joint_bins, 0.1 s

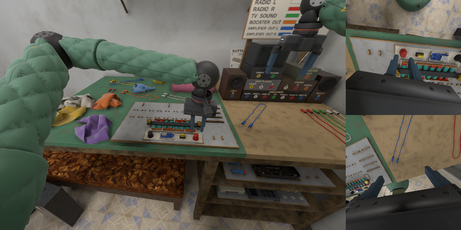R joints 100 52 -70 102 -78 115 -126, 727 -306 1087, 0 0 -100, 0 -100 0, 110. L joints 110 32 -98 127 105 -83 -88, 548 2 897, 0 0 -100, 0 100 0, 27. Torso joints 455. Base. Camera 148 16 1232, 80 17 -57, 21 -98 0

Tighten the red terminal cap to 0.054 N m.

128 128 128 128 128 128 128 255 132 128 132 126 135 124 126 63 128 128 128 128
